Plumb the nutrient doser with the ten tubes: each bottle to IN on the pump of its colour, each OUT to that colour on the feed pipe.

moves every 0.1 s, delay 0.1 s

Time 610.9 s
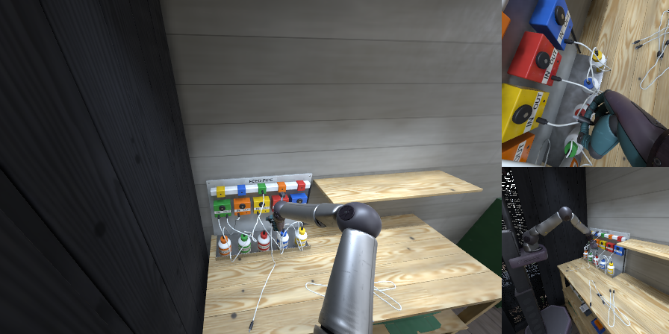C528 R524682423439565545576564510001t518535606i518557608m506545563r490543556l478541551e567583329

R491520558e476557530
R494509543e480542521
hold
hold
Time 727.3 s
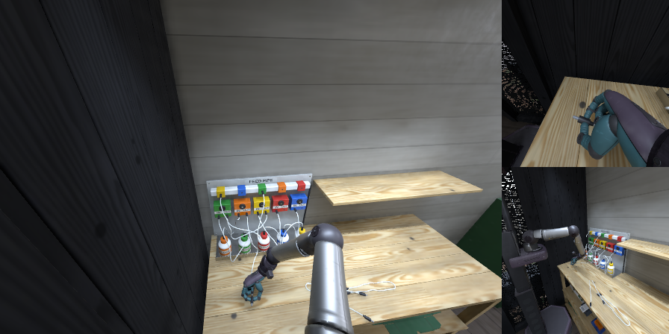C528 R500731348502584445400507506001t518535606i518557608m507545563r490543556l478542551e561616341

R511474513492519487500
R512475514492520488500
R513475515491520489500
R514475516491520490500
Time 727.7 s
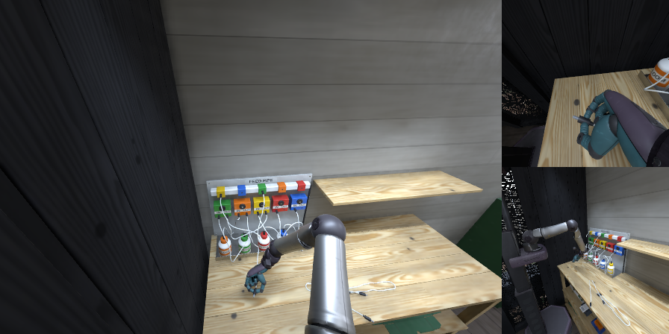C528 R503722352501578438406523526001t518535606i518557608m507545563r490543556l478542551e559605340

R514475517490520491500
R515476518490520491500
R515476518490521492500
R516476519490521493500
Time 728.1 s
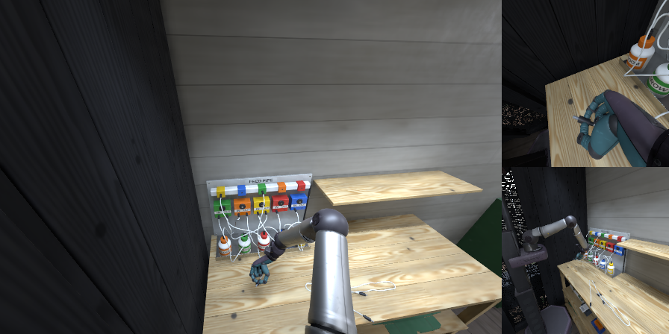C528 R508713358494571430418536544001t518535606i518557608m507545563r490543556l478542551e558597339

R517476519490522495500
R517476519490522496500
R517476520490522496500
R517476520491522497500
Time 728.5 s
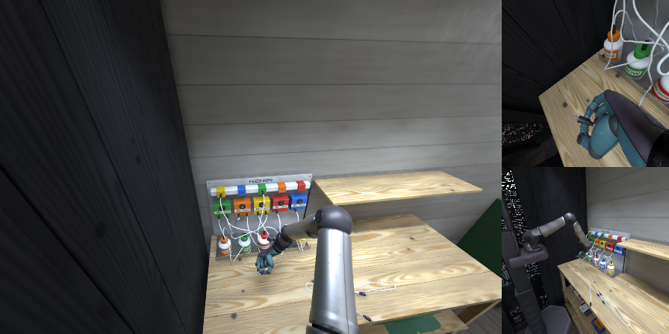C528 R513705364479563425434547558001t518535606i518557608m507545563r490543556l478542551e559592336

R517476520491523498500
R518476521492523498500
R518477521492523499500
R518477521493523499500
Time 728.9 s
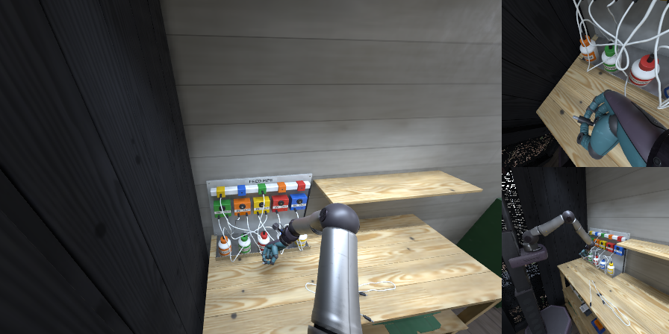C528 R517697371461556427452555568001t518535606i518557608m507545563r490543556l478542551e560588334

R518477520493524500500
R517477521494524500500e504486491
R517477521495524500500e503486491
R517478521496524500500e502485491
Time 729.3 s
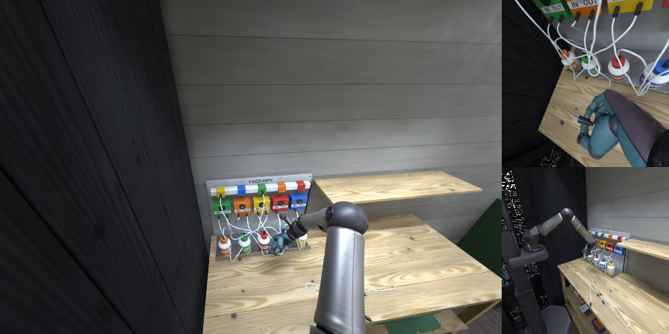C528 R523689379442551436472561574001t518535606i518557608m507545563r490543556l478542551e563584331

R517478521497524500500
R516478520497525499500
R516478520498525499500
R515478521498525499500
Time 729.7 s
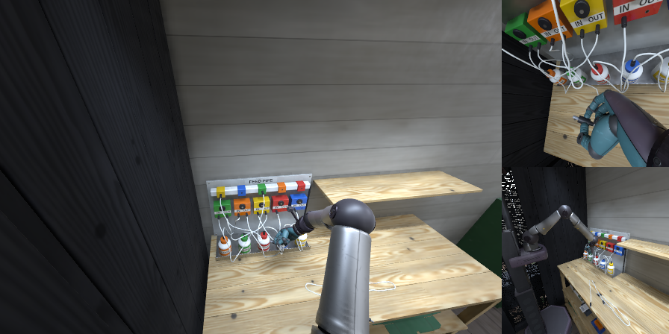C528 R528682387427549453494564576001t518535606i518557608m507545563r490543556l478542551e563579328

R515478521499524498500
R514479521499524498500
R514479521499524497500
R513479521500524497500
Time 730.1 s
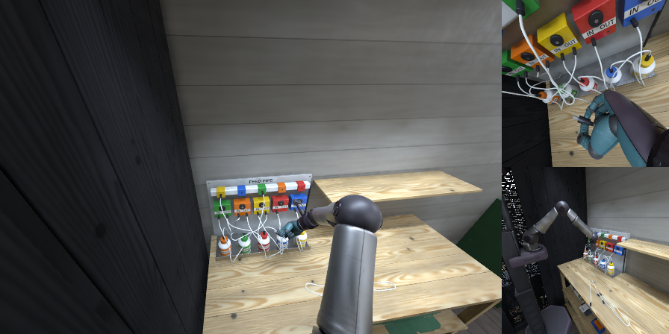C528 R532675396417550475517565574001t518535606i518557608m507545563r490543556l478542551e562572324

R513479522500524496500
R513480522500524495500
R512480522499524495500
R510481522499524494500
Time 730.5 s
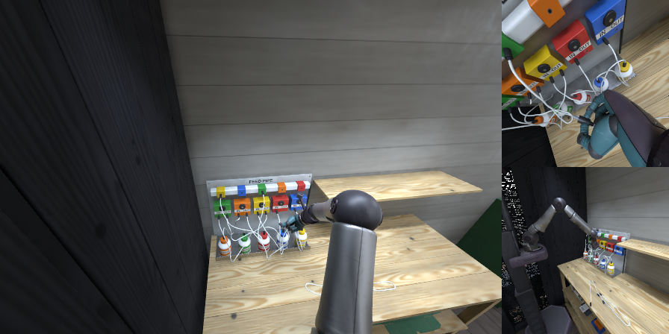C528 R537669404416554498540564566001t518535606i518557608m507545563r490543556l478542551e558566321

R510481523500524494500
R509482524499524493500
R509482524499524493500
R508482525498524492500
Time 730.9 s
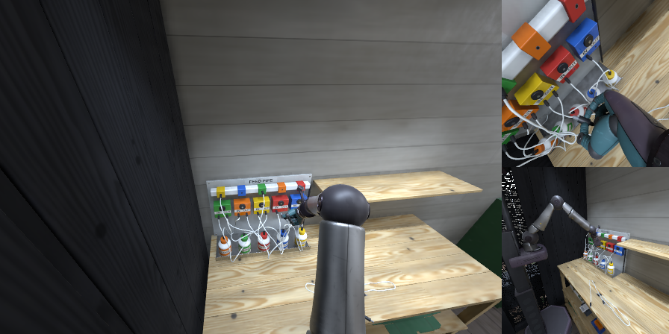C528 R541663413422560520560562551001t518535606i518557608m507545563r490543556l478542551e549562319

R508482525498523492500
R507483526498523491500
R506484527498523491500
R505484531497522492500
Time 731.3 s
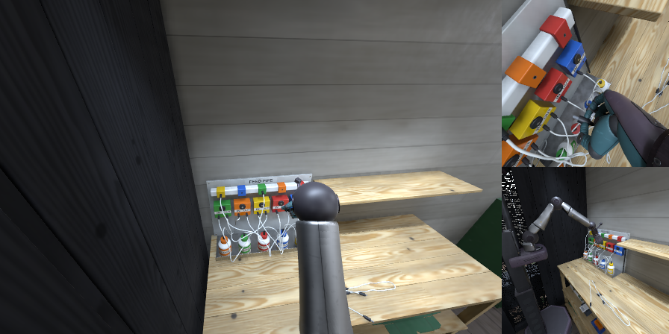C528 R544658423436567537577556530001t518535606i518557608m507545563r490543556l478542551e534561321

R505484537497519493500
R504484548498513495500
R503487555
R501492542
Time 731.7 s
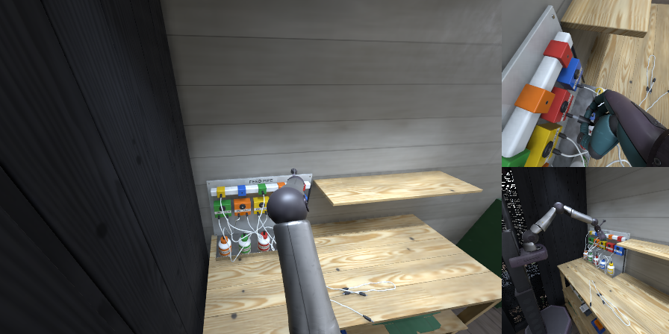C528 R546653437450573547585551513001t518535606i518557608m507545563r490543556l478542551e521569327

R501496522
R501497506
hold
hold
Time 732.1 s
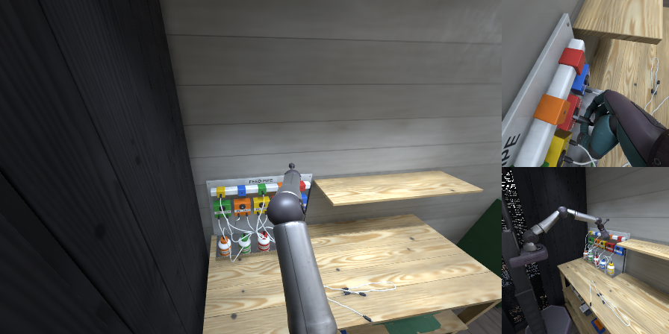C528 R546652445451573547586550512001t518535606i518557608m507545563r490543556l478542551e522578333

hold
hold
hold
hold
R500500503498499500500
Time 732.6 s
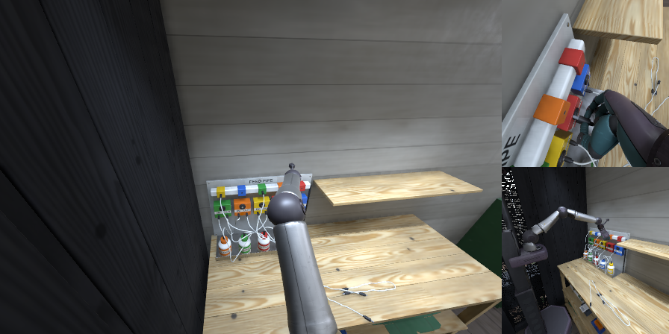C528 R546652445451573547586550512001t518535606i518557608m507545563r490543556l478542551e522578333

R500501507495498499500
R500502511494497499500
R500502512493496499500
R500501509
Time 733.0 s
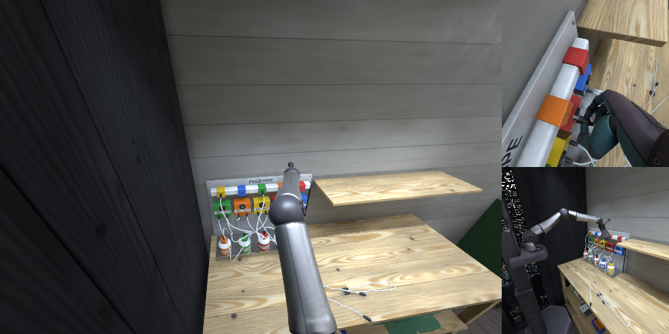C528 R546652448450576542586550511001t518535606i518557608m507545563r490543556l478542551e524582336

R500500507
R499499504
R500499503
R500498502500501500500
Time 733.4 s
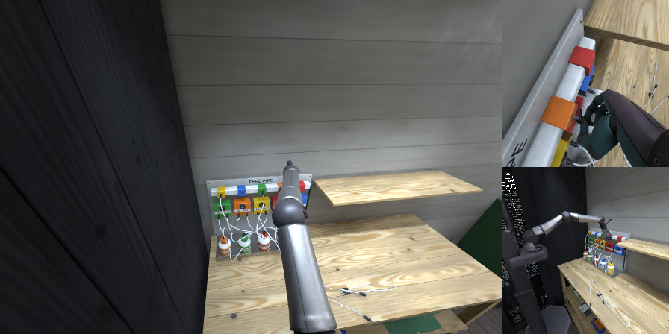C528 R546653451450577539586550511001t518535606i518557608m507545563r490543556l478542551e527588339

R500498502
R500498502499502500500
R500497502499502500500
R501496502499502500500
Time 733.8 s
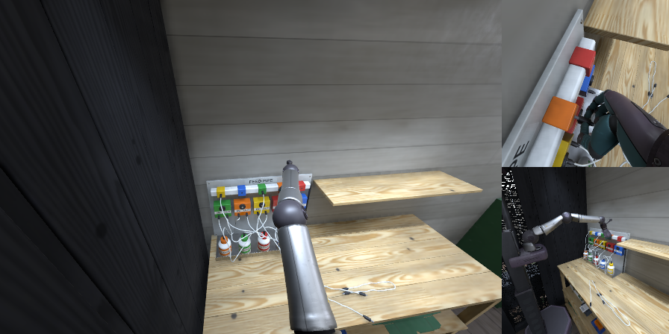C528 R546653452450578539586550509001t517535606i518557608m507545563r490543556l478542551e527590340

R501495502499502500500
R500497503499503500500
R499498503498504499500
R499498503
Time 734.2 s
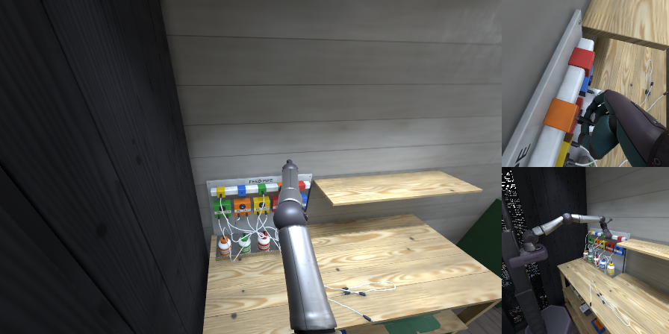C528 R546652452452578539586550506001t517535606i518557608m507545563r490543556l478542551e528592341

R499498503
R500499503500501500500
hold
hold
